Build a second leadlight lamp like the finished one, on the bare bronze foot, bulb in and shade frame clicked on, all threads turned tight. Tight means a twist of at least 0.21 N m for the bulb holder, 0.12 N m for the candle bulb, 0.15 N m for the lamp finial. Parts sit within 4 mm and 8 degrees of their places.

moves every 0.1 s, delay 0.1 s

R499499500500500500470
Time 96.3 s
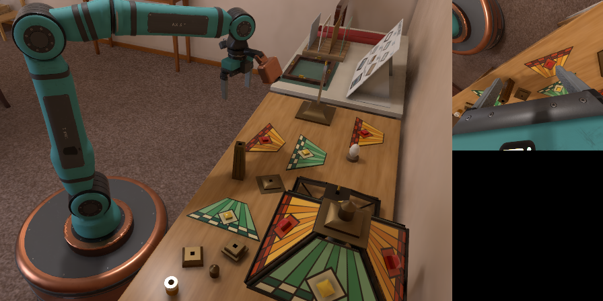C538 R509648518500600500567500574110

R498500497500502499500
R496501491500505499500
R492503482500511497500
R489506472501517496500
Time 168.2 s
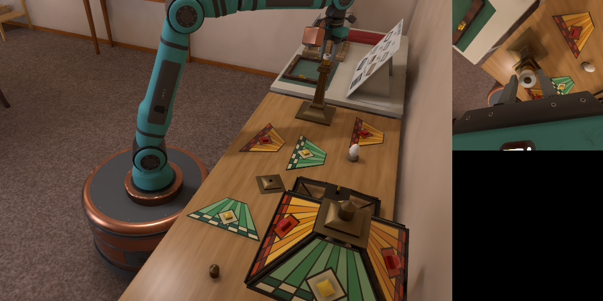C538 R599640573500600500571500429041

R499499500500428500500
R498499500500427500500
R498498500500427499500
R498498500500427499500
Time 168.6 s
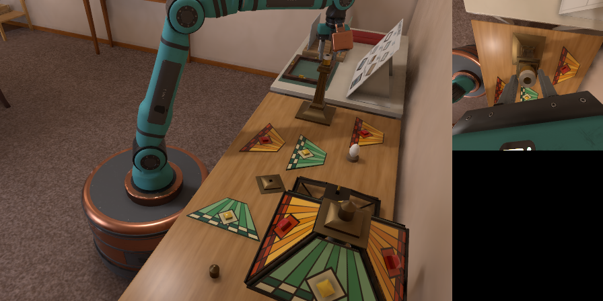C538 R599640573499600500600501503041

R498498500500427499500
R498499500500427500500
R499499500500427500500
R499499500500427500500
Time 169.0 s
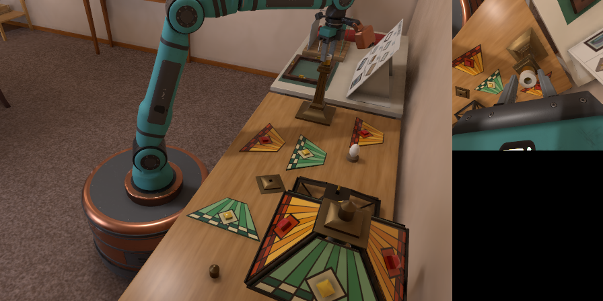C538 R599640573499600500566500575041

R499499500500427499500
R498498500500427499500
R498498500501427500500
R498498500500427500500
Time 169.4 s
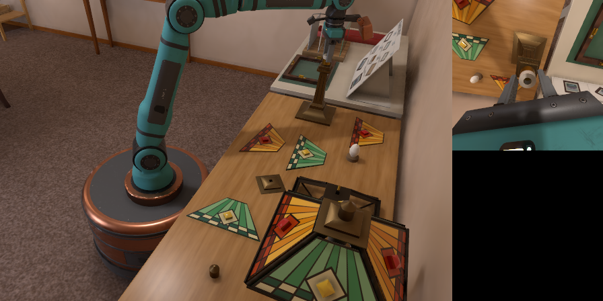C538 R599640573500600500489500599041

R499499500500427500500
R499499500500427500500
R499499500501427500500
R499499499501427500500
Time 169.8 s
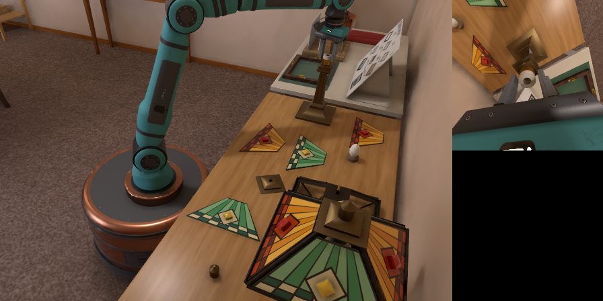C538 R599640573500600500419500559041

R499499499500427500500
R498498500500427500500
R498498500500427500500
R499498500500428500500
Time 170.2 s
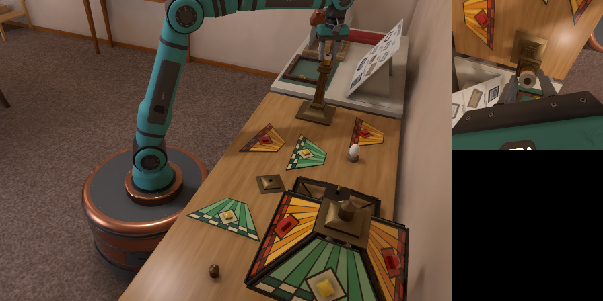C538 R599640573500600500402500480041

R499499500500428500500
R499499500499427500500
R499499500499427500500
R499499500499431500500
